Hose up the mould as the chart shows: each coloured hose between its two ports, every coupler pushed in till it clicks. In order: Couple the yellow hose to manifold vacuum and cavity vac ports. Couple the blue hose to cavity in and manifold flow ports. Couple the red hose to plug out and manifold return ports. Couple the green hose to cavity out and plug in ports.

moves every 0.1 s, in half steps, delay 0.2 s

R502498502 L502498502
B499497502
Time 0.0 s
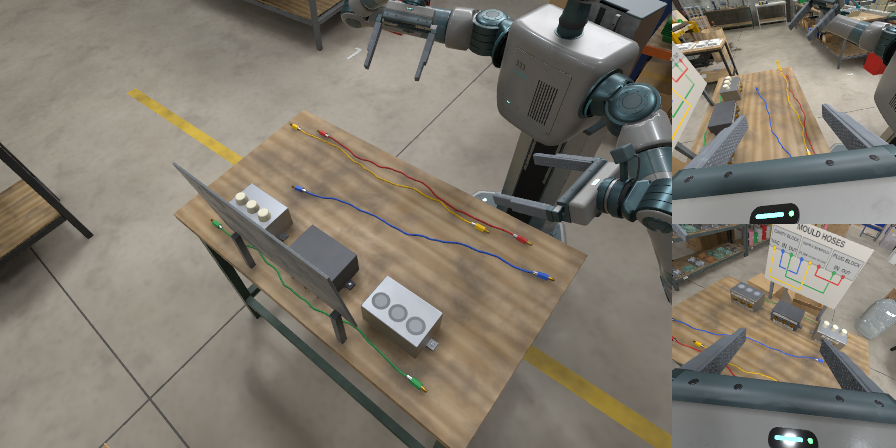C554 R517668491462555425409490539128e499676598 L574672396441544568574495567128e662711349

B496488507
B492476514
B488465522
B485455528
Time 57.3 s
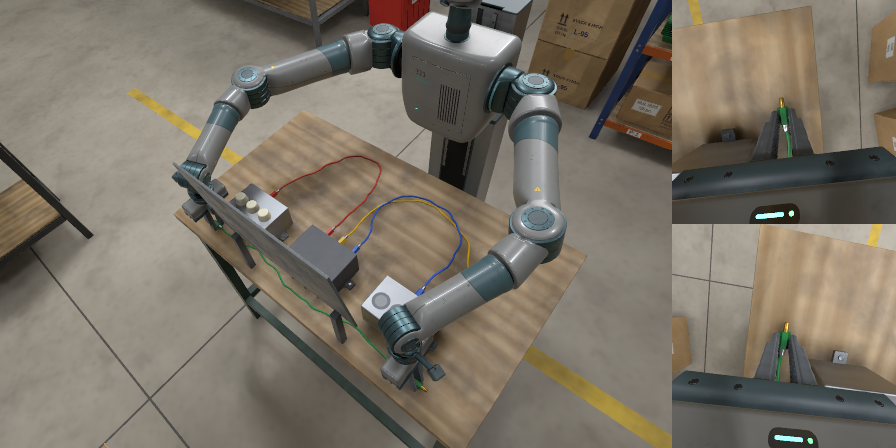C554 R373760446487598512565500576016e416683516 L517760317513598488434500425016e581683370

R504474504 L504476506
R508450506 L506450508500502500500
R511410511498498500500 L509410513500504500500
R515382515500494500500 L513382515500508500500
R517362519500490500500 L517362519502512500500
R521356521500484500500 L519356521502516500500
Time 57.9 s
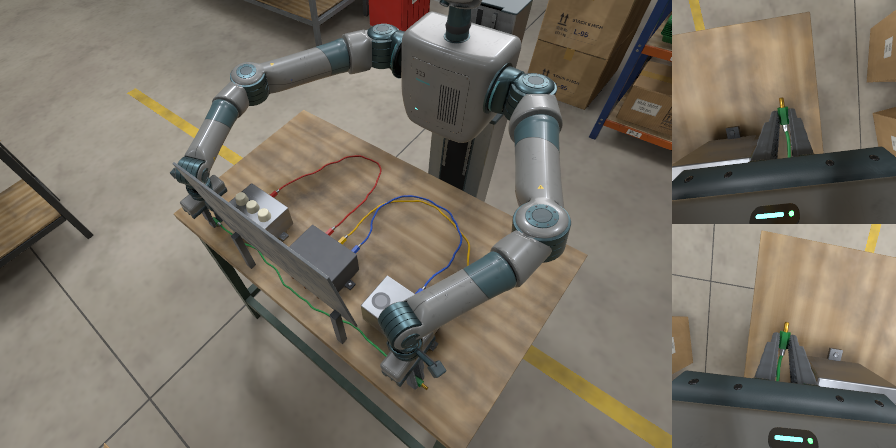C554 R374750447486598511565500576016e415677519 L518750318513598488433499426016e584677369

R526358528500480500500 L524358530502520500500
R534364538500476500500 L534364538500524500500
R551380555502470500500 L549380555500528500500
R568400570502466498500e493448582 L562400574500534500500e586448501
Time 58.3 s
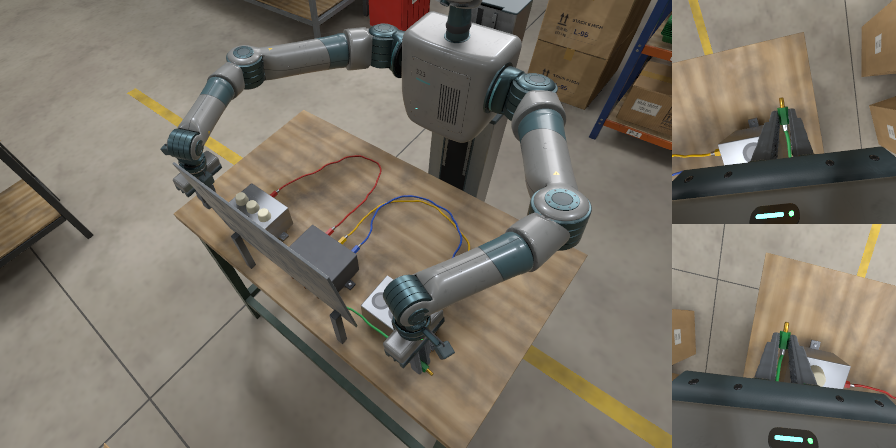C554 R377730449485598510558501581016e415666525 L521730321511599487427500432016e590666370

R585430583502462498500 L575428593502540498500
R597456590500458498500 L580454607502544498500
R605480589500454498500 L575480615502546498500
R605496583502452498500 L567496616502548500500
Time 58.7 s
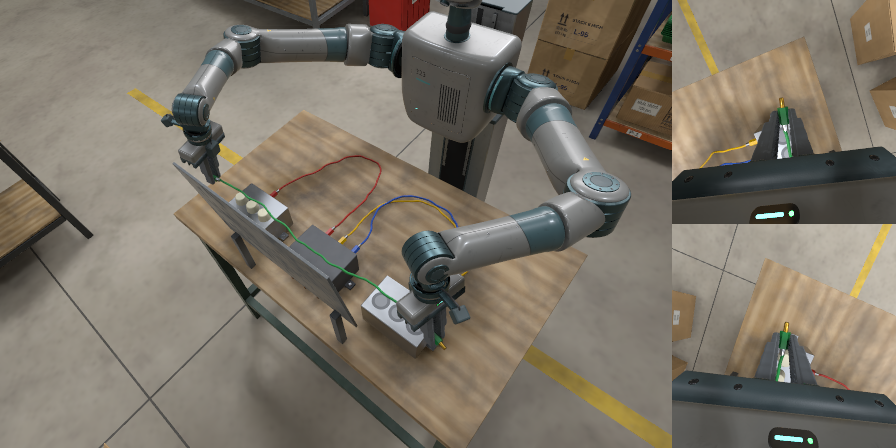C554 R389714462483598506539501592016e413659541 L532714335508598484414499449016e607659370

R604506572502450498500 L557508614502550498500
R603516560502450498500 L547516611504550498500
R599522550502450498500 L535522608504552498500
R596526542502450498500 L526526606504552498500
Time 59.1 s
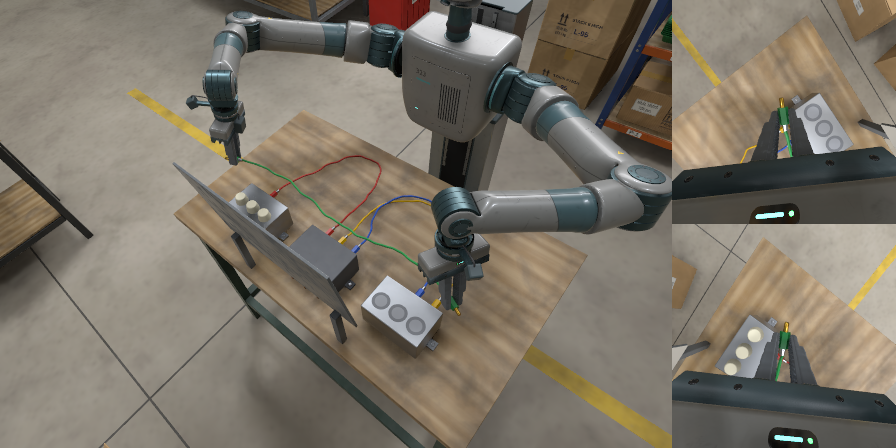C554 R405714473481598502514501599016e412661556 L541714352504598482403499474016e622661371

R592532532500450498500e500512532 L516532601502552500500e530512504
R589540523500450498500 L506540599502550500500
R583548511500450498500 L494548594502550500500
R578556499500450498500 L481556589502550500500
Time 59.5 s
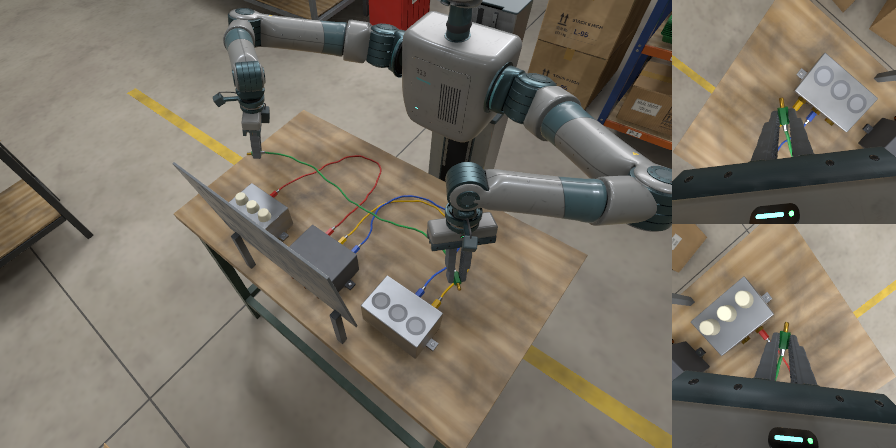C554 R420719479481598497487500599016e412663562 L544719368500598482400500502016e628663371

R567564486500450498500 L467562578502552500500
R558568473500450498500 L456568565502552500500
R546572465500450498500 L449572555502552500500
R537574458500450498500 L441576543502550500500e447530487
